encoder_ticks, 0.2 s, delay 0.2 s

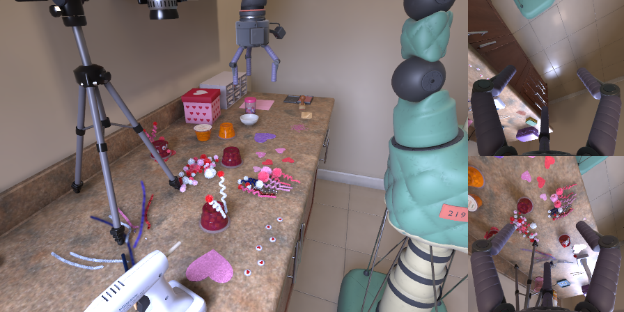R joints 66 -16 13 99 -9 66 -63, 166 -588 299, 0 0 -100, 0 100 0, 102. L joints -34 29 8 83 -17 72 41, 491 -63 292, 0 0 -100, 0 100 0, 102. Torso joints 295. Camera 877 -346 482, -80 -35 -48, -38 93 -4
2793,1868,2191,3174,1945,2801,1329,102,1660,2383,2144,2989,1850,2863,2518,102,295

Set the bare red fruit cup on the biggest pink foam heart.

2828,1900,2219,3177,1952,2735,1438,96,1660,2384,2144,2987,1850,2865,2518,102,295
